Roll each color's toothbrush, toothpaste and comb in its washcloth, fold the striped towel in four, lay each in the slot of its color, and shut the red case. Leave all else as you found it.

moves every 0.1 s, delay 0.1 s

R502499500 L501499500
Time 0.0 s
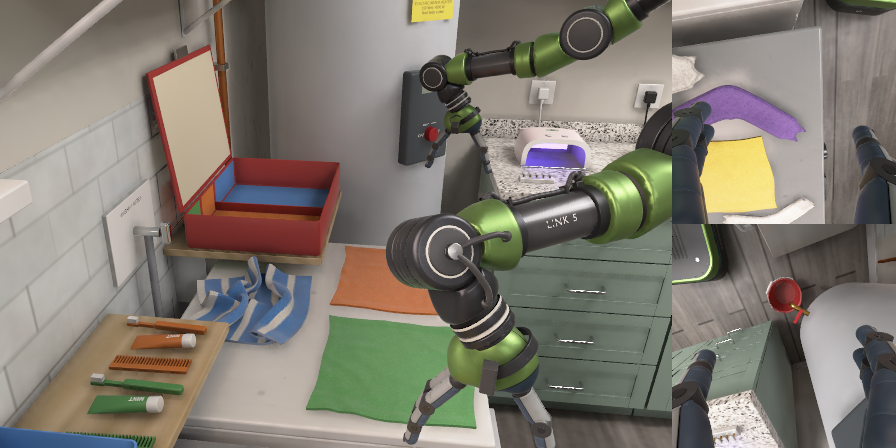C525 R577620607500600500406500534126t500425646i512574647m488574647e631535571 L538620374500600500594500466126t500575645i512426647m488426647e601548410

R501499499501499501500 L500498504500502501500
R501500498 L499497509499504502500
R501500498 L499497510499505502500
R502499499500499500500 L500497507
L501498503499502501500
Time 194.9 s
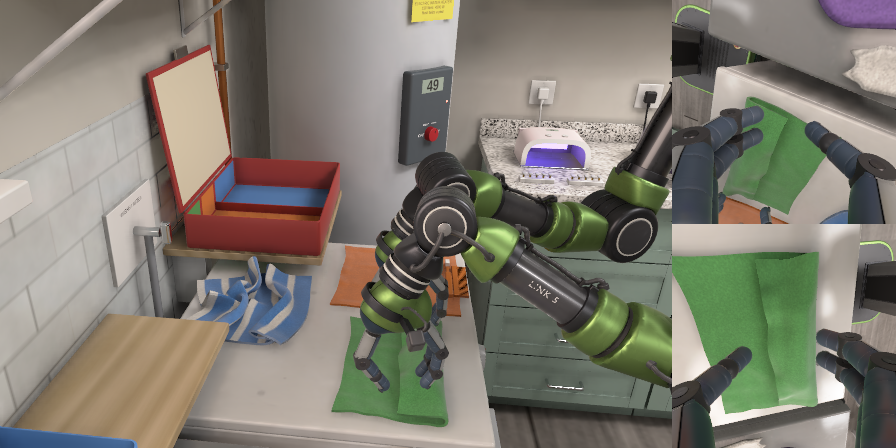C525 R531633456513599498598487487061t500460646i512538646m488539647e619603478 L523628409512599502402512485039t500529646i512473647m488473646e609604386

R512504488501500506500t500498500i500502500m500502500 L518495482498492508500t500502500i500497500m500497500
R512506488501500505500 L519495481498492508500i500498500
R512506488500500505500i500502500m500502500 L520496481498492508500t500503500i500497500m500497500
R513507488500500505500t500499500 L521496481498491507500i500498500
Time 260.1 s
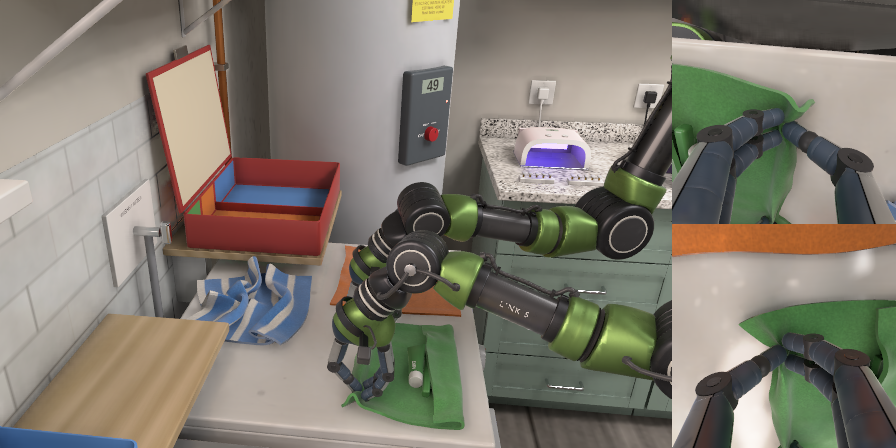C525 R515648471500600500599500487000t500494643i512507645m488507646e618603482 L508648430500600500401500514000t500507643i512492646m488492646e604602392

R500499500t500497501i500502500m500502500 L500499500t500502501i500499500m500499500
Rt500493502i500505501m500505501 Lt500506502i500496501m500496500
Rt500493502i500505501m500505501 Lt500507502m500496500
Rt500495502
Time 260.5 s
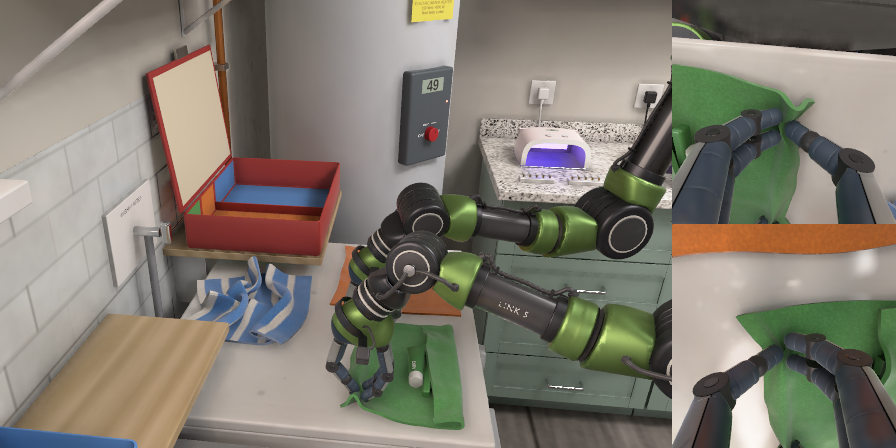C525 R515648471500600500599500487006t500488645i512511646m488511646e618603482 L508648430500600500401500514006t500512645i512489646m488489646e604602392

Rt500495501i500505501m500505501 Lt500505500i500495500m500495500
Rm500504500 Lt500504500i500496500
hold
Ri500502500 Lt500501500
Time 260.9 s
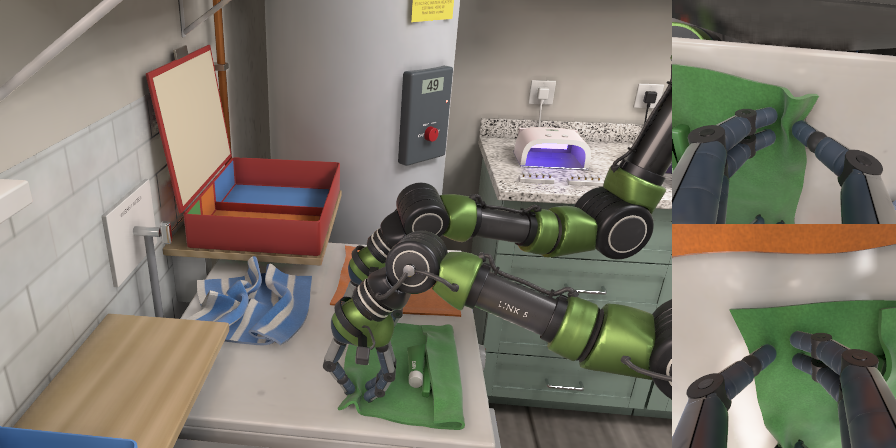C525 R515648471500600500599500487015t500483646i512515647m488516647e618603482 L508648430500600500401500514016t500517645i512484647m488484646e604602392

R500499500t500497500i500504500m500504500 L500499500t500504500i500496500m500496500
R500498500t500496500i500504500 L499498500
R499496500 L499497500t500504500i500496500m500496500
R499494500t500495500i500505500m500505500 L499495500t500504500i500495500m500495500
R499492500m500504500 L499492500t500504500i500495500m500495500
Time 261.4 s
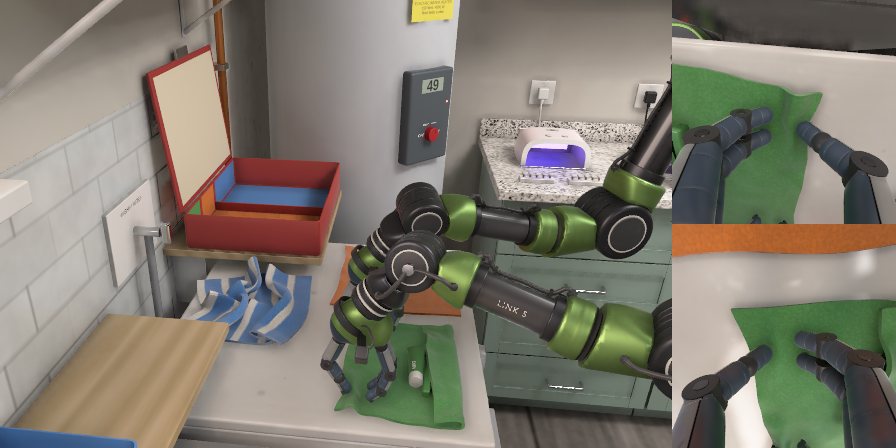C525 R515648471500600500599500487023t500480646i512519647m488519647e617602482 L508648430500600500401500514024t500521645i512480647m488480646e604602392

R501490500t500494500i500506500m500506500 L500489500t500505500i500495500m500495500
R503487500t500497500i500503500m500503500 L503487500t500504500i500496500m500496500
R505484499t500495500i500505500m500505500 L505483499t500504500i500495500m500496500
R508480499t500497500 L508480499t500504500i500496500m500496500
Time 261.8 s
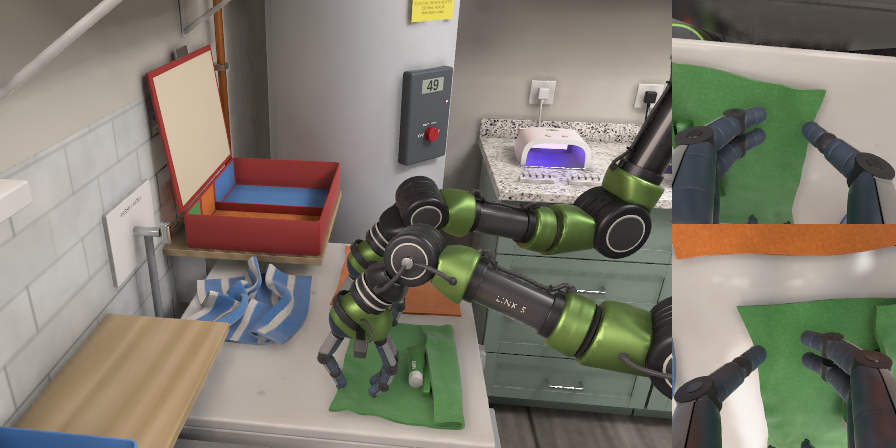C525 R515644471500600500599500487034t500474646i512524647m488525647e617602482 L508644430500600500401500514035t500527645i512475647m488475646e604602392

R510476498t500495500i500505500m500505500 L510475499t500504500i500496500m500496500
R511475499t500497500 L511475499
R508481499 L509481499
hold
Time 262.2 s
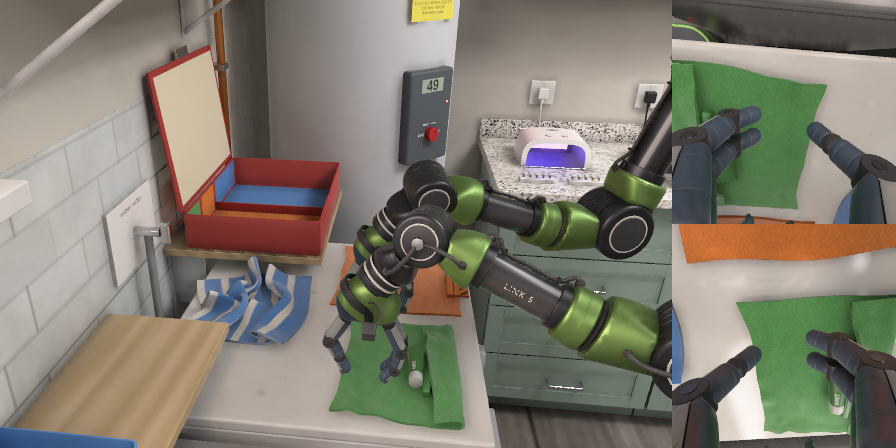C525 R518636471499600500599501487043t500469646i512529647m488529647e618603482 L511636429499600500401499514043t500531645i512470647m488471646e605602392

hold
hold
hold
hold
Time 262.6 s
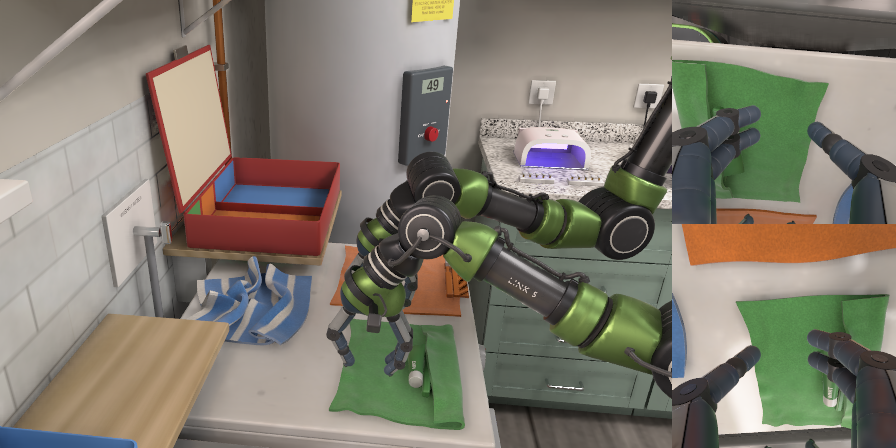C525 R518635471500600500599500487044t500469646i512530647m488530647e618603482 L511635429500600500401500514044t500531645i512470647m488470646e605602392

hold
R509499490t500502499i500498499m500499499 L505497495t500499500i500501500
R517500481t500507498i500495499m500495499 L509494491
R523501474t500505500i500495500m500495500 L512493488t500496499i500503499m500503499
R524502473t500508500i500492500m500492500 L512492488t500499500i500501500m500502500
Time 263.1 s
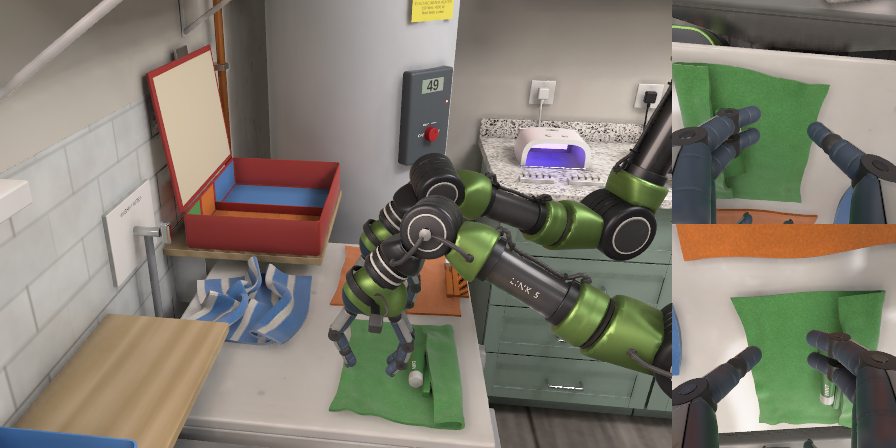C525 R521635467500600500599501487037t500473645i512527646m488527646e622604481 L513634427500600500401500514043t500530645i512471647m488470646e607603391

R522503475t500500501i500499500m500500501 L511493488t500497500i500502500m500502500
R521504476499500499500t500505499i500495499m500496499 L510494489500500499500t500501501i500500501m500500501
R520504479t500504500i500495500m500496500 L509496491
R520505480t500508500i500492500m500491500 L510497492t500501500
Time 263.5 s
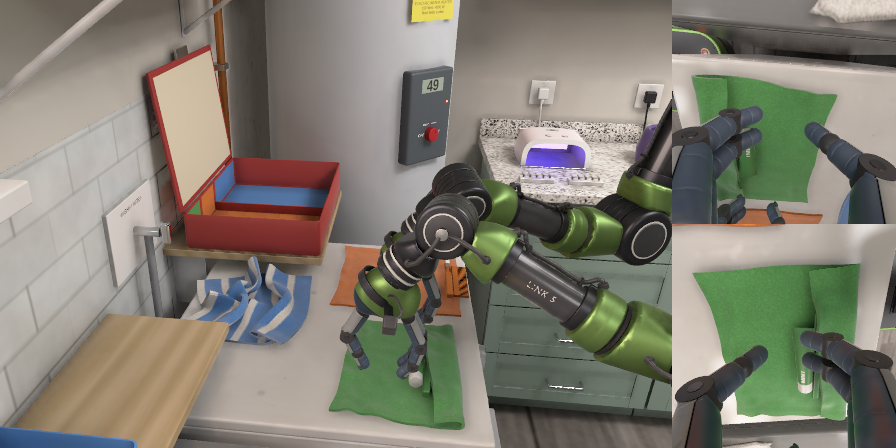C525 R529636458500600500599500487028t500478645i512522646m488523646e626605480 L516632423500600500401500514040t500529646i512472647m488472646e609604389

R520507481t500501500i500499500m500499500 L510497492
R520507481t500506498i500496499m500496499 L509497492
R520510482t500504500i500496500m500496500 L508497492
R519512483t500503501m500497501 L508498493
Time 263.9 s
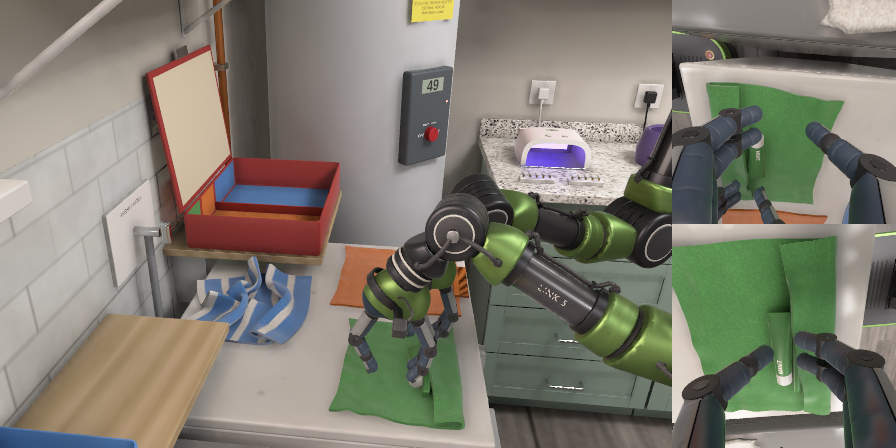C525 R536639451500600500599500487017t500484644i512517646m488518646e631606480 L519631421500600500401500514040t500529645i512472647m488472647e612605387

R516512487t500502502i500497501m500497501 L507499495
R513512491t500503500i500496500m500496500 L506499496
R509511495t500504500i500496500m500495500
R506511497t500503499i500498499m500497499 L503500499
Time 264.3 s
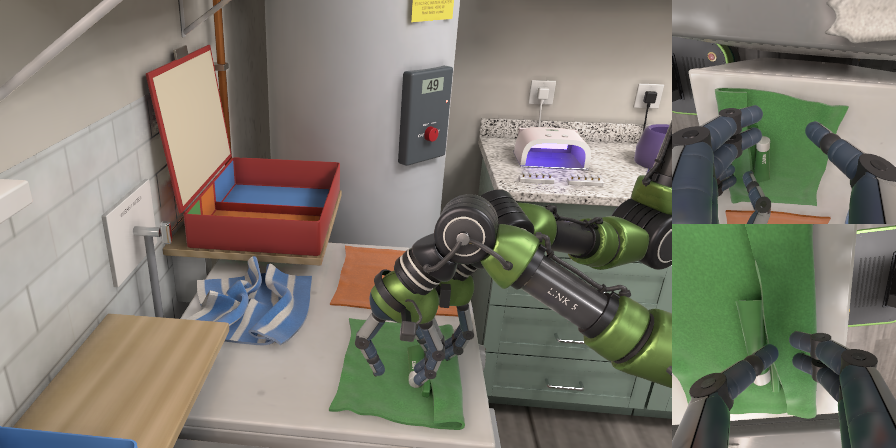C525 R541643447500600500599500487009t500487645i512512646m488513647e635607481 L521631419500600500401500514040t500529645i512472647m488472647e614605386

R504510499t500507497i500495498m500495498 L503500500
R504508500t500501500i500499500m500498500
R506504500t500504499i500497499m500496499 L503499500
R509501499t500505498i500496499m500495499 L503499500
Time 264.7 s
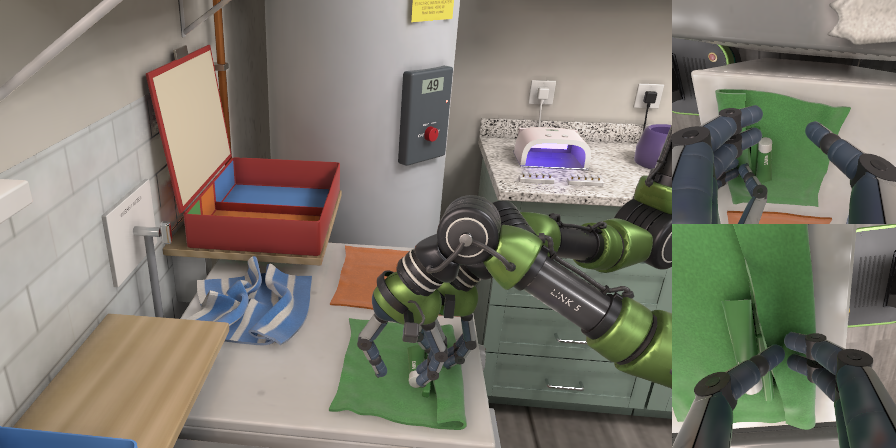C525 R542647446500600500599500487000t500492644i512509646m488509646e636607481 L522631419500600500401500514040t500529645i512472647m488472647e614605386

R513500498 L503499500
R516499498t500502499m500498499 L503499500
R517500498t500499501i500500501m500501500 L503499500
R517500498i500501501 L504499500
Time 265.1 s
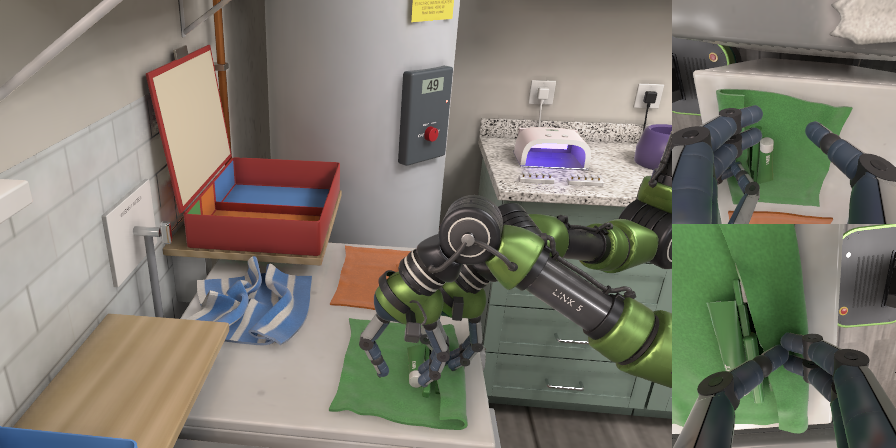C525 R546647446500600500599500487000t500495643i512506645m488506645e640607483 L523631418500600500401500514040t500529645i512472647m488472647e615606386

R517500498t500498502m500502501
R518500498t500498501i500501500 L503500499
R517500498i500501501 L503500499
R517500498 L503499499
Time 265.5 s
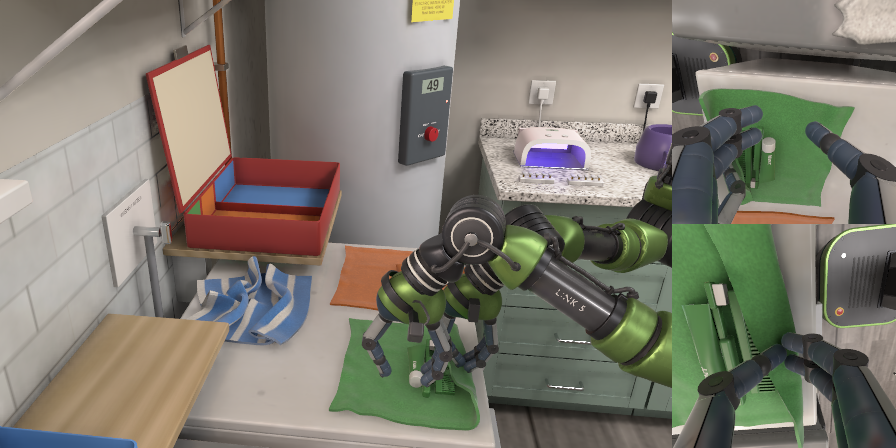C525 R552647445500600500599500487000t500493644i512507646m488507646e644608485 L524631418500600500401500514040t500529645i512472647m488472647e616606386

R517500498t500499501 L503499500
R517500498t500497501i500502500m500502501 L504499500
R517500498t500497501i500502500
hold
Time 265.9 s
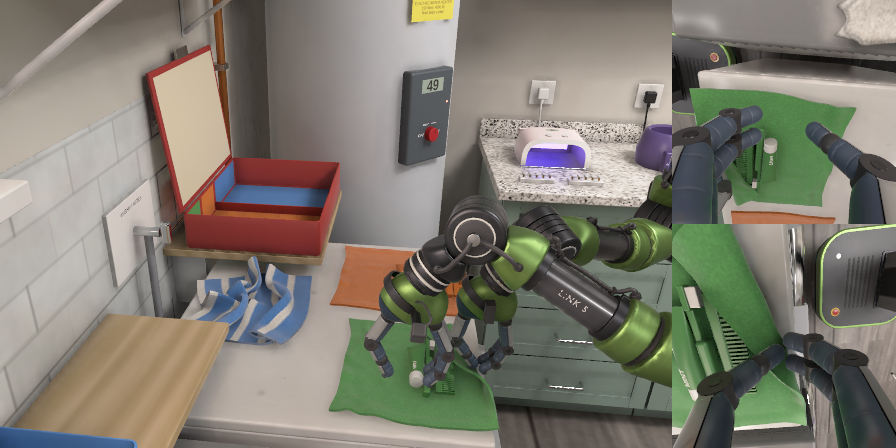C525 R558647444500600500599500487000t500491645i512508646m488508646e648608487 L524631418500600500401500514040t500529645i512472647m488472647e616606385

R506499499
R502500500
Rt500498500i500502500m500502500
R503497497500500504500t500497500i500503500m500503500
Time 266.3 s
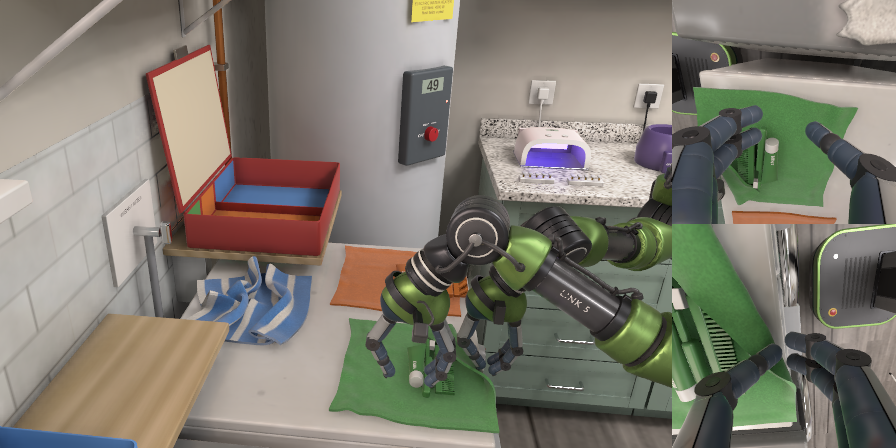C525 R560647444500600500599500487004t500489646i512510646m488510647e649608487 L525631418500600500401500514040t500529645i512472647m488472647e617606385

R505492494501500508500t500498500i500501500m500502500
R508490491502500512500t500495500i500505500m500505500
R508490490502500513500t500498500i500502500m500502500
R507493491502500513500t500493500i500507500m500507500
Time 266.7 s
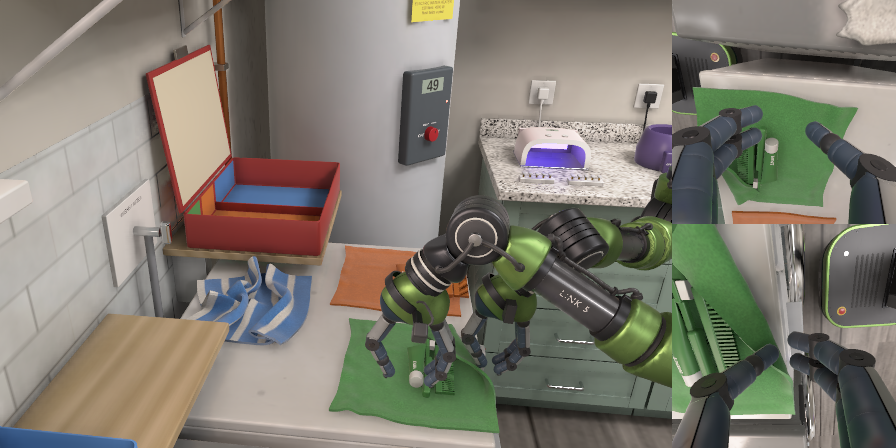C525 R561644441489599502598512487012t500485646i512514646m488514646e652608490 L525631418500600500401500514040t500529645i512472647m488472647e617606385

R505495491502500513500t500498500i500502500m500502500
R503499492502500513500t500492500i500508500m500508500
R501501491501500513500t500499500i500502500m500502500
R500504491501500513500t500491500i500509500m500509500
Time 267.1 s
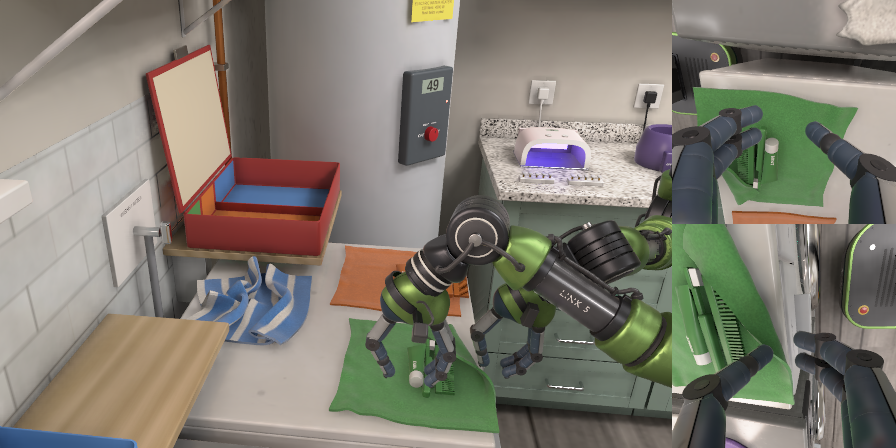C525 R562643438473596504595527487023t500479646i512519646m488519647e655608494 L525631418500600500401500514040t500529645i512472647m488472647e616606385

R500507491501500513500t500498500i500502500m500502500
R500509491502500513500t500491500i500509500m500509500
R499510492502500513500t500498500i500502500m500502500
R499511493501500511500t500491500i500509500m500509500
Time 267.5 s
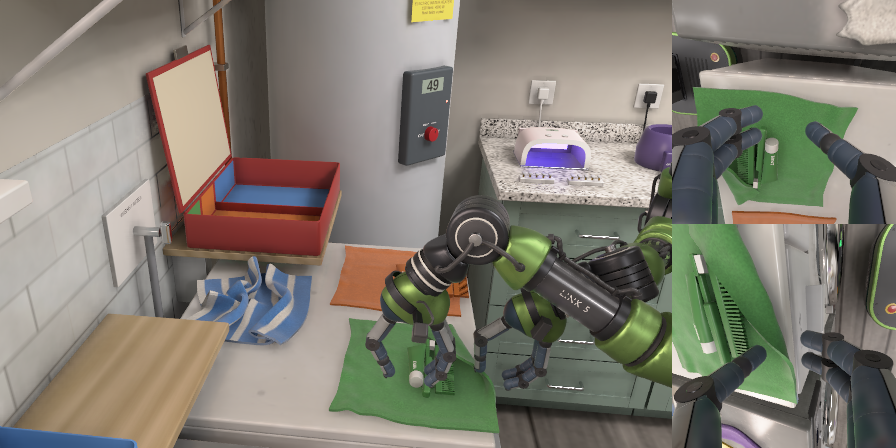C525 R561646435458591506590542488037t500472646i512526647m488526647e656607496 L525631418500600500401500514040t500529645i512472647m488472647e616606385

R500512496501500509500t500498500i500502500m500502500
R501513498501500507500t500492500i500509500m500509500
R502514501501500506500t500499500i500502500m500502500
R502513503t500491500i500509500m500509500
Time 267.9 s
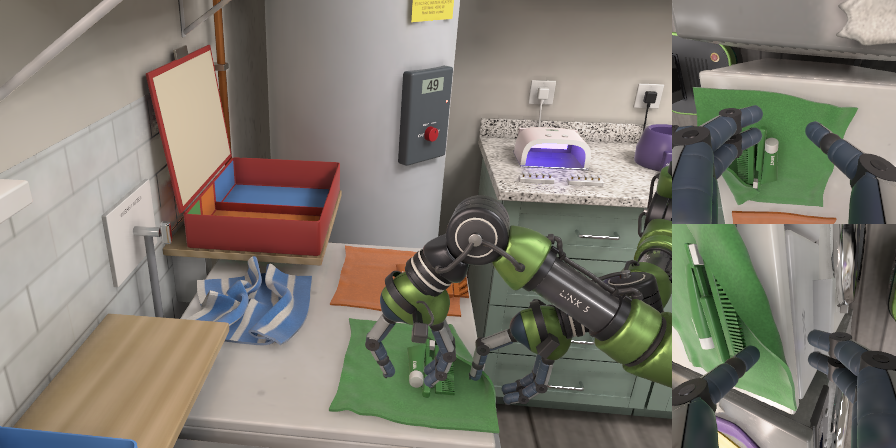C525 R561651434450586507585551488049t500466646i512532647m488532647e656607497 L525631418500600500401500514040t500529645i512472647m488472647e616606385

R503512506500500503500i500507500m500507500
R504508511
R505505517
R505502523
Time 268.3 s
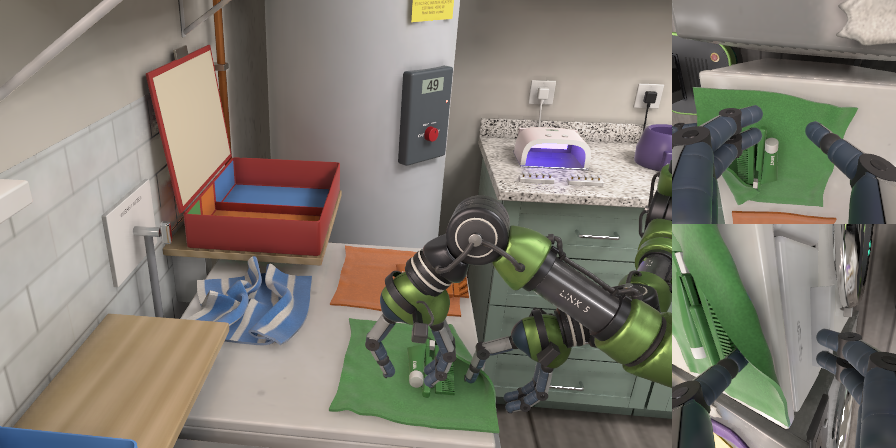C525 R562654438448585507584553488062t500460646i512539647m488539647e658607500 L525631418500600500401500514040t500529645i512472647m488472647e616606385

R506501528
R507500532
R508499533
R508499532
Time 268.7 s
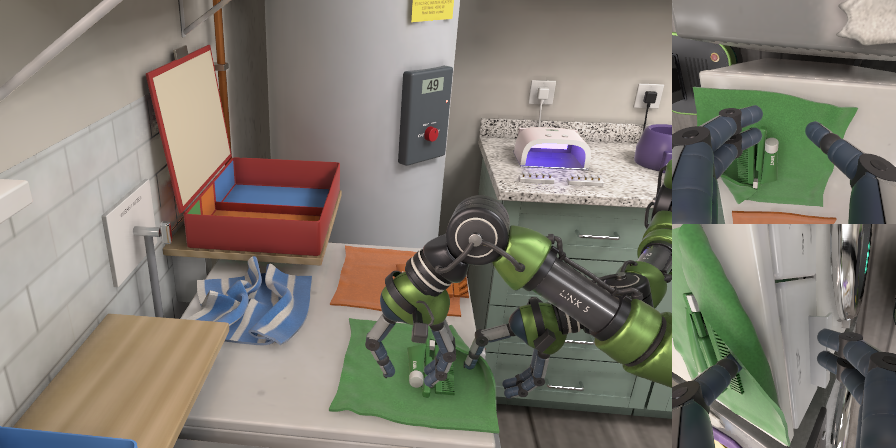C525 R564654448448585507584553488062t500460646i512539647m488539647e665605506 L525631418500600500401500514040t500529645i512472647m488472647e616606385

R509500531
R508500528
R508500525
R507499521
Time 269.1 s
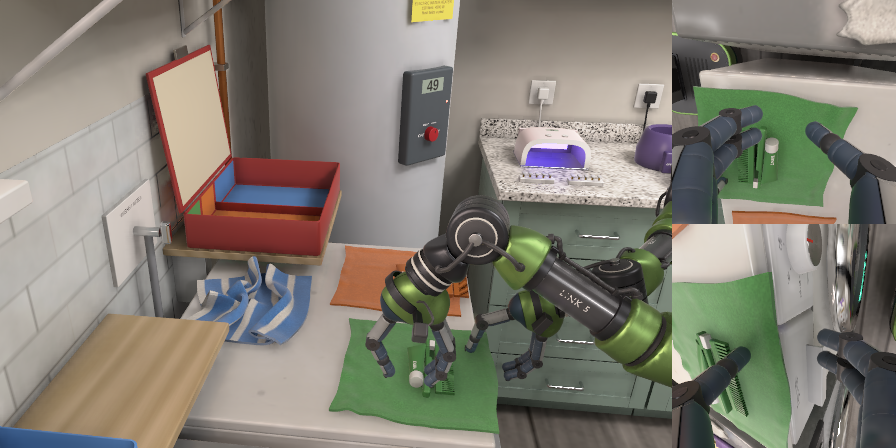C525 R566654458448585507584553488062t500460646i512539647m488539647e673602510 L525631418500600500401500514040t500529645i512472647m488472647e616606385

R507499519
R506499516
R506499514
R505500510
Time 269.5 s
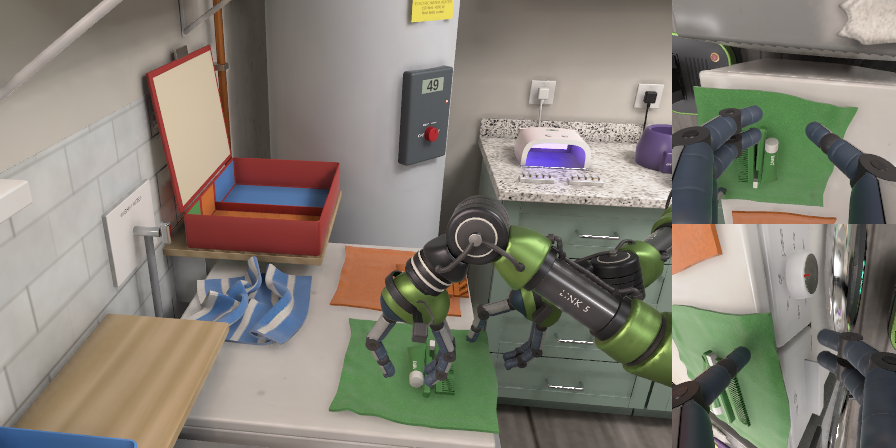C525 R568654465448585507584553488062t500460646i512539647m488539647e679600511 L525631418500600500401500514040t500529645i512472647m488472647e616606385

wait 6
R500500499
hold
hold
hold
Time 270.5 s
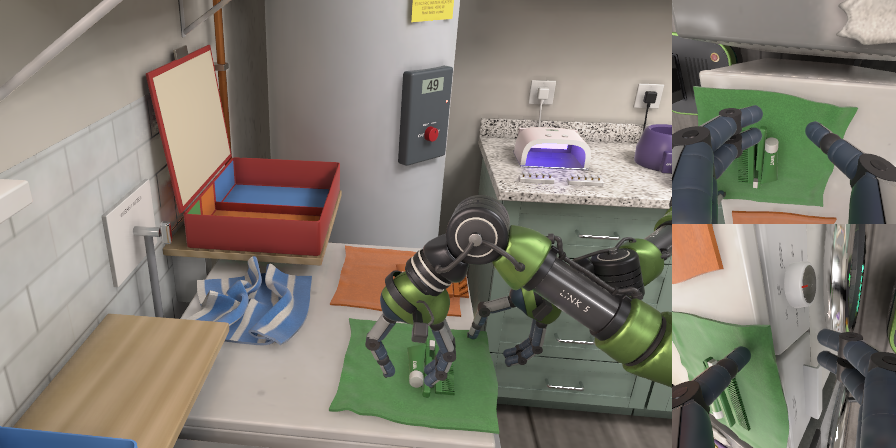C525 R569655466448585507584553488062t500460646i512539647m488539647e680599512 L525631418500600500401500514040t500529645i512472647m488472647e616606385

L505501506t500505500i500495500m500496500
L509502513t500504500i500496500
L513504519t500508500i500492499m500492500
L513504520t500503500i500497499m500496500
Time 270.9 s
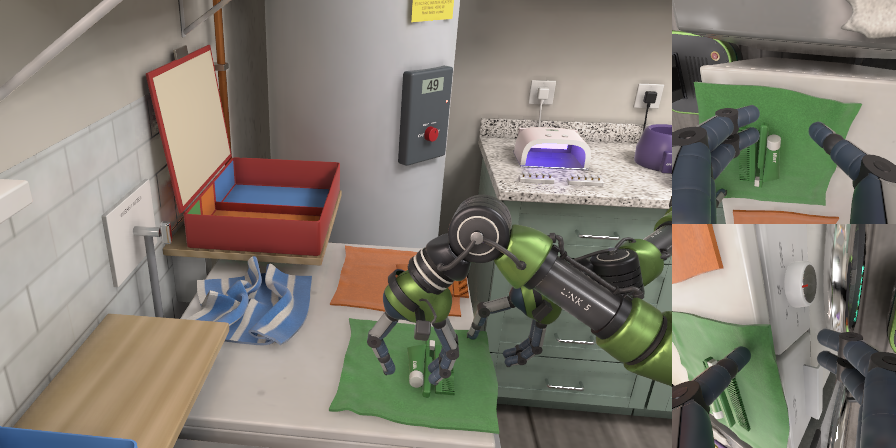C525 R569655466448585507584553488062t500460646i512539647m488539647e680599512 L527632422500600500401500514049t500534645i512467647m488468647e617606386

L512505519t500508500i500492500m500491500
L511506518t500504500i500496500m500496500
L511507518t500509500i500491500m500491500
L510507518t500503500i500496500m500497500
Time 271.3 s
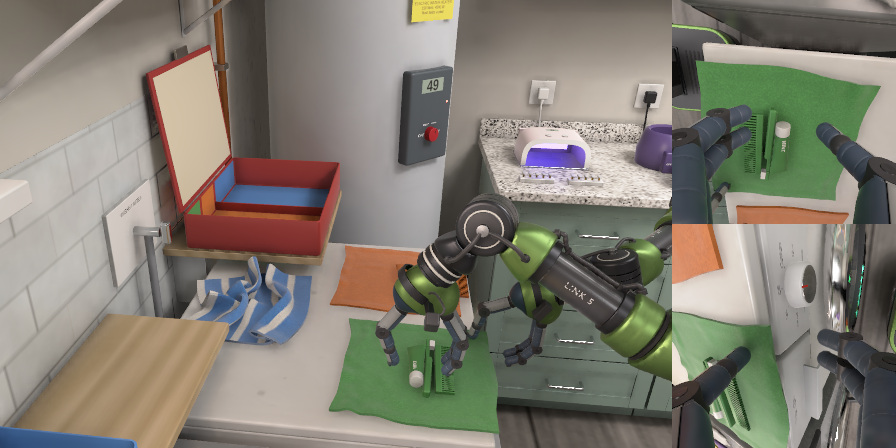C525 R569655466448585507584553488062t500460646i512539647m488539647e680599512 L531634429500600500401500514063t500541645i512461647m488460647e619606387

L509507518t500508500i500491500m500492500
L508507518t500504500i500496500m500496500
L507508518t500508500i500492500m500491500
L507509519t500504500i500496500m500496500
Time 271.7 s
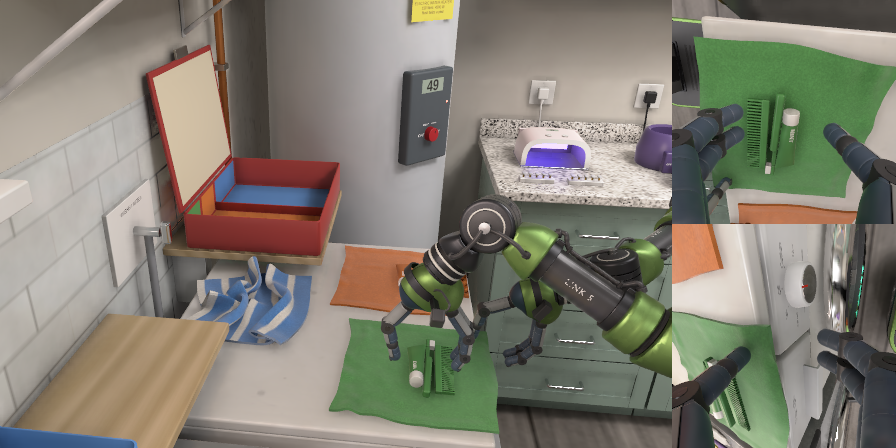C525 R569655466448585507584553488062t500460646i512539647m488539647e680599511 L533637435500600500401500514078t500548646i512453647m488453647e620606388

L506510519t500508500i500492500m500492500
L506511520t500504500i500496500m500496500
L506512519t500507500i500493500m500493500
L506512517
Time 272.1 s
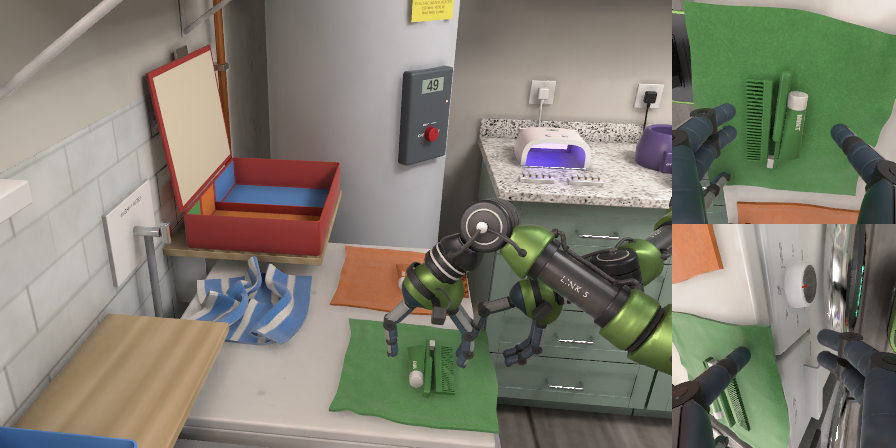C525 R569655466448585507584553488062t500460646i512539647m488539647e680599511 L535641442500600500401501514091t500555646i512446647m488446647e619606390

L505511512t500504500i500496500m500496500
L504511509
L502510505
L501510502
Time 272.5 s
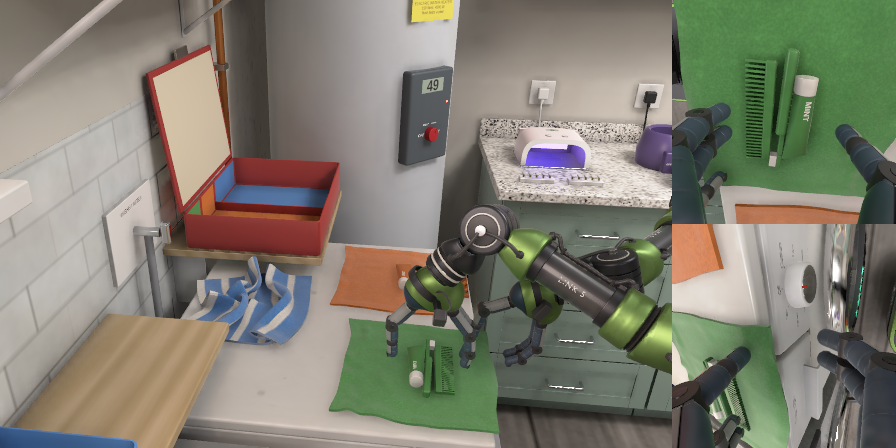C525 R569655466448585507584553488062t500460646i512539647m488539647e680599511 L536645446500600500401500514099t500558646i512443647m488443647e619606390

L501509500
L501508499
L501506499
L500505499
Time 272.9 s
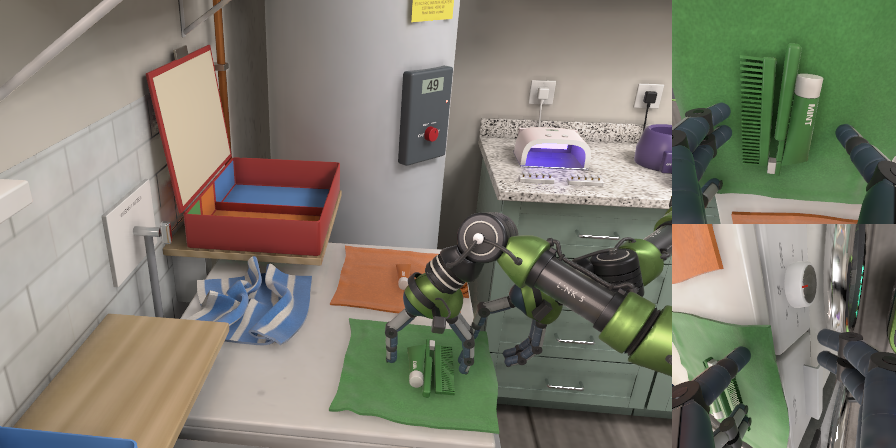C525 R569655466448585507584553488062t500460646i512539647m488539647e680599511 L536648446500600500401500514099t500559646i512443647m488443647e620606390

L498502499
L495501500
L491499501
L489499501
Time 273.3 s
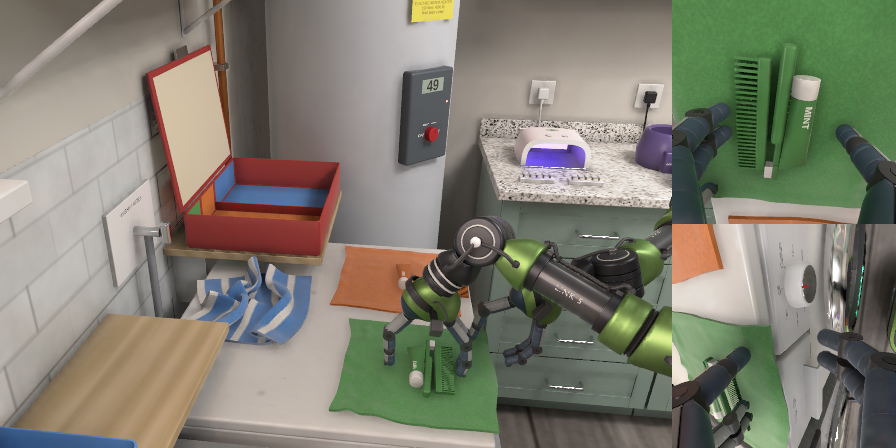C525 R569655466448585507584553488062t500460646i512539647m488539647e680599511 L535649446500600500401500514099t500559646i512443647m488443647e619606391

L488499501
L490499501
L491499501
L492499501
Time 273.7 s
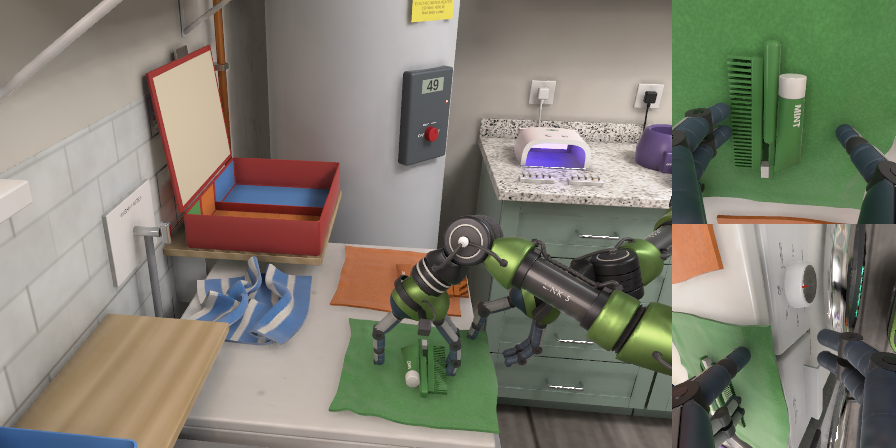C525 R569655466448585507584553488062t500460646i512539647m488539647e680599511 L531649447500600500401501514099t500559646i512442647m488442647e616605392

L492499501
L493500500
hold
L498499500
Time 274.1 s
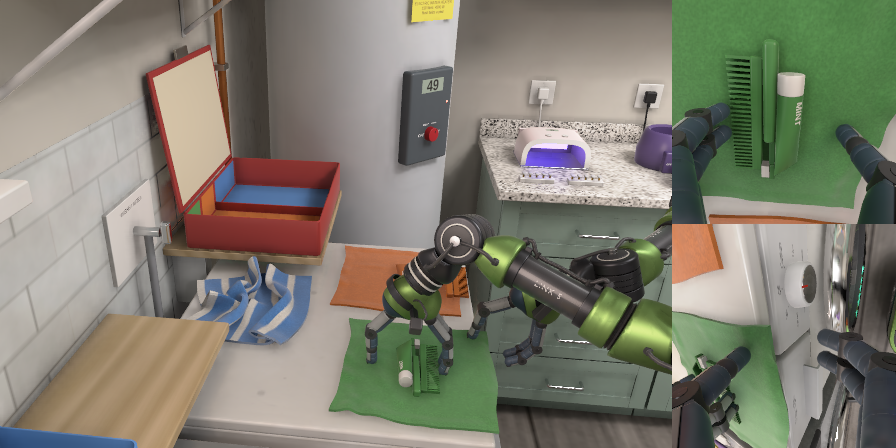C525 R569655466448585507584553488062t500460646i512539647m488539647e680599512 L528649447501600500401501514099t500559646i512442647m488442647e614604394

hold
hold
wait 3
L500500499
hold
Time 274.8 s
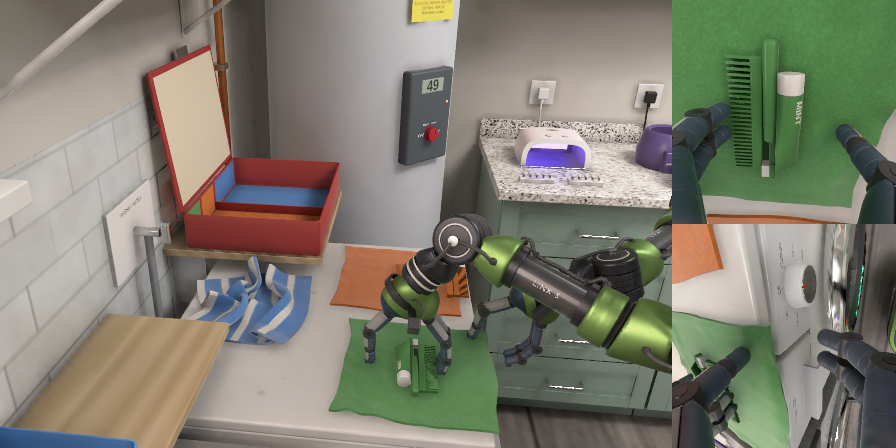C525 R569655466448585507584553488062t500460646i512539647m488539647e680599512 L528649447500600500401500514099t500559646i512442647m488442647e613604394

hold
hold
L501496498m500499500
L502493496t500496500i500503500m500502500
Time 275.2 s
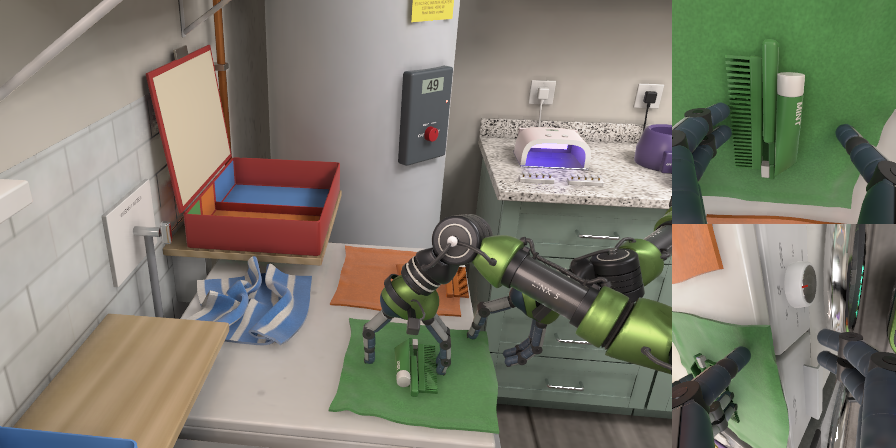C525 R569655466448585507584553488062t500460646i512539647m488539647e680599512 L527649447500600500401500514099t500559646i512442647m488442647e613604394

L502492495t500493500i500505500m500504500
L501493494t500492501i500505501m500505501
L499496494500500501500t500499500i500502500m500501500
L498498494t500498500i500502500m500501500
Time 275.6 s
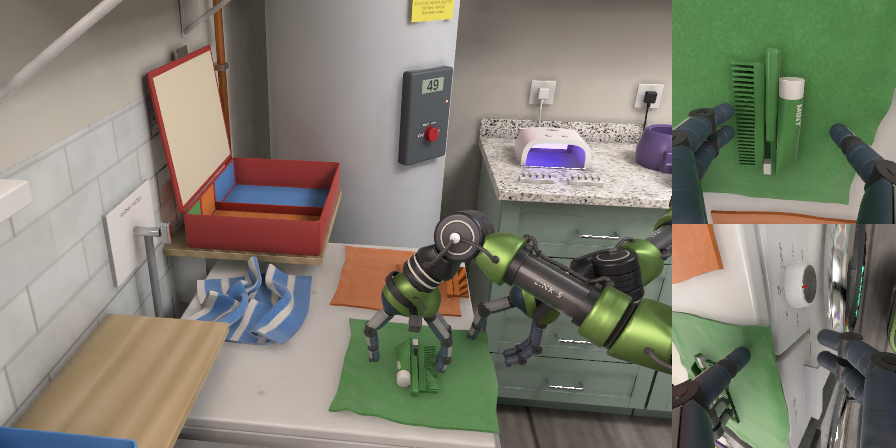C525 R569655466448585507584553488062t500460646i512539647m488539647e680599512 L528646445500600500401500514088t500552646i512447647m488446648e614604393

L497499495t500493500i500505500m500505500
L495499495t500497499i500503499m500505499
L495499496t500497499i500504499m500503499
L494500496t500496500i500504500m500506500
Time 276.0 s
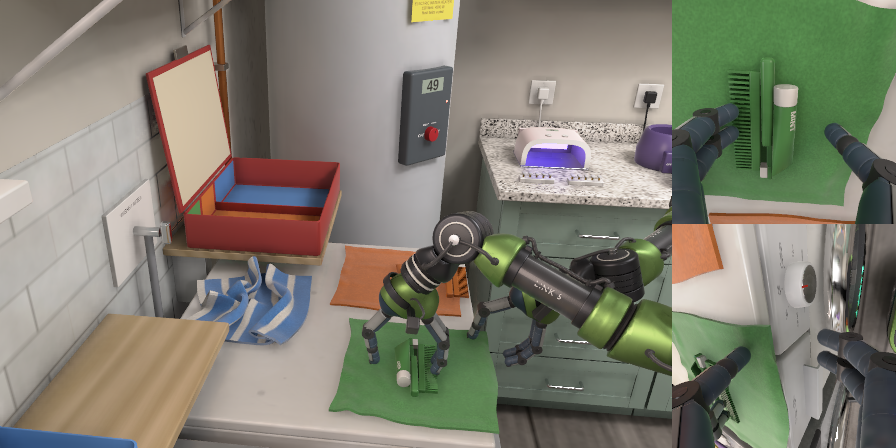C525 R569655466448585507584553488062t500460646i512539647m488539647e680599512 L526646444500600500401500514080t500548645i512451646m488450647e613604393

L495500498i500505500m500505500
L496500499t500495500i500505500m500505500
L497500500t500495500i500505500m500505500
L497500500t500495500i500505500m500505500
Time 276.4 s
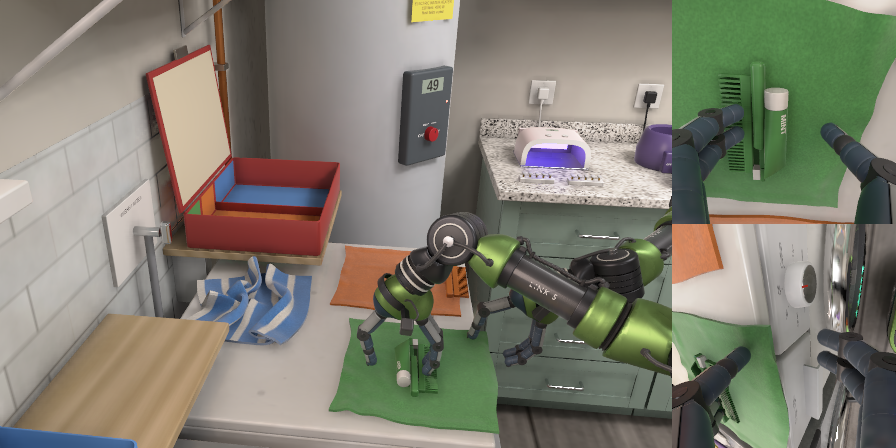C525 R569655466448585507584553488062t500460646i512539647m488539647e680599512 L524646444500600500401500514069t500542646i512457646m488456647e612604393

L497500500t500496500i500505500m500505500
L497500500t500495500i500505500m500505500
L497501500i500505500m500505500
L497501500t500497500i500499500m500505500
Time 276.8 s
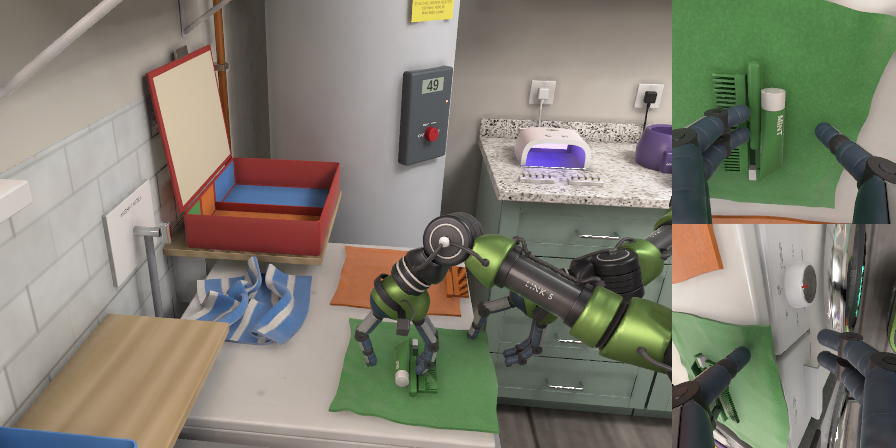C525 R569655466448585507584553488062t500460646i512539647m488539647e680599512 L523647444500600500401500514058t500537646i512462646m488462647e611604394

L498502500i500501500m500501500
L498502500t500495499i500504500m500503500
L498502500t500495499
L498501500t500493499i500506499m500505499
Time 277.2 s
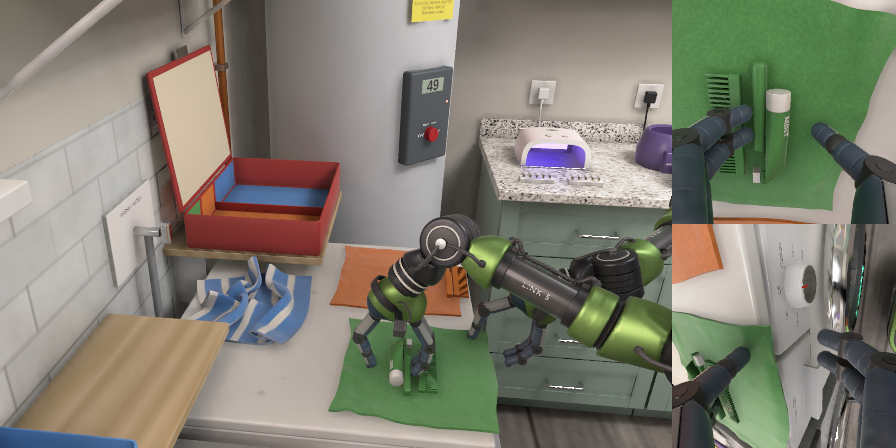C525 R569655466448585507584553488062t500460646i512539647m488539647e680599512 L522648444500600500401500514051t500533645i512464647m488464647e610603394

L498501500t500493499i500506499m500506499
L499502499t500500501i500501500m500501500
L500502499t500504501i500501501m500501501
L500502499
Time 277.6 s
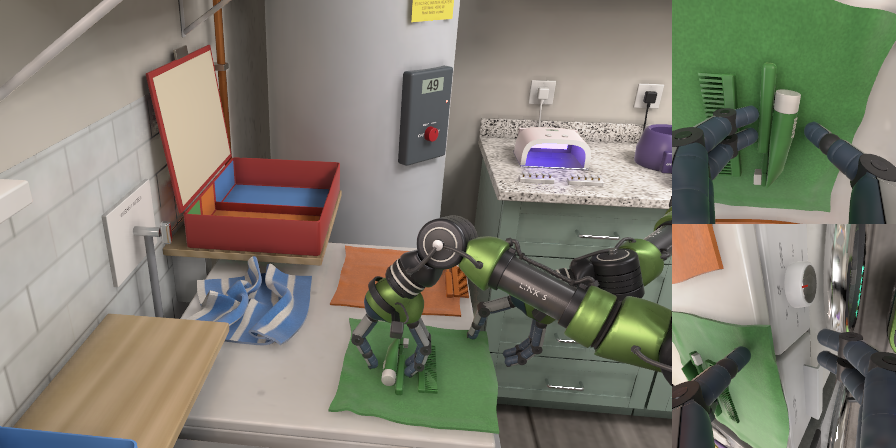C525 R569655466448585507584553488062t500460646i512539647m488539647e680599512 L521648444500600500401500514045t500530645i512468646m488467647e610603394

Lm500501500
hold
hold
hold
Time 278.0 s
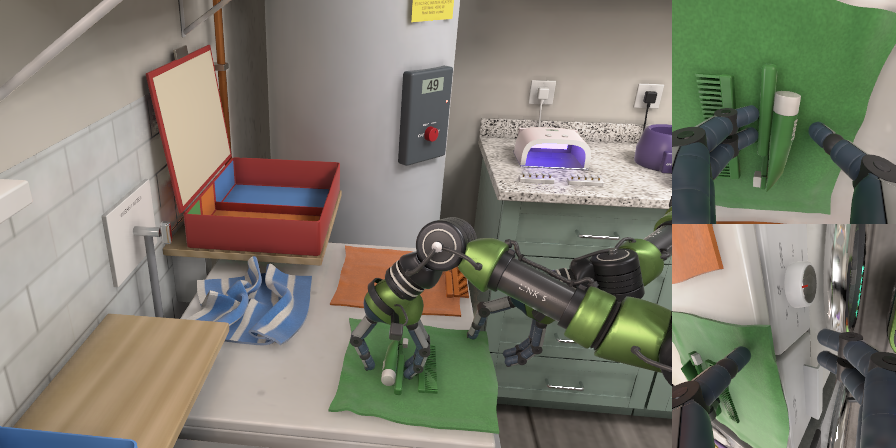C525 R569655466448585507584553488062t500460646i512539647m488539647e680599512 L521649444500600500401500514047t500532645i512469647m488468647e610603394

hold
L502500499
L503500499t500496499i500503499m500503499
L504500499t500497500i500504500m500503500
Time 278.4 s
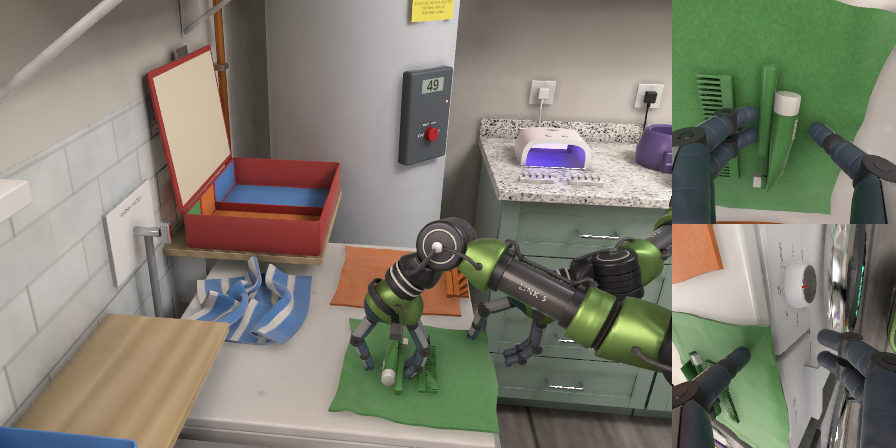C525 R569655466448585507584553488062t500460646i512539647m488539647e680599512 L521649444500600500401500514045t500532645i512469647m488469646e610603394

L504499500t500498500i500502500m500502500
L504499499t500496500i500504500m500504500
Lt500499500i500501500m500501500
Lt500497500i500503500m500502500
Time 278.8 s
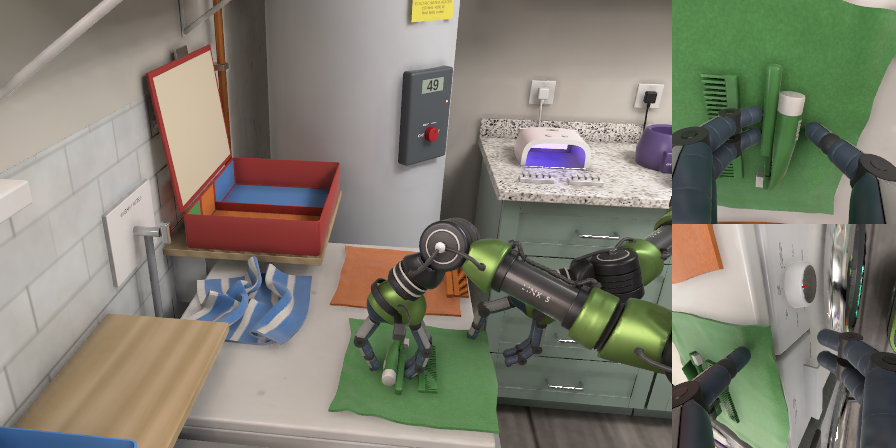C525 R569655466448585507584553488062t500460646i512539647m488539647e680599512 L522649444499600500401500514038t500528645i512473646m488472646e611604394

Lm500503500
Lt500497500i500504500m500504500
L501499500i500502500m500502500
Li500502500m500502500
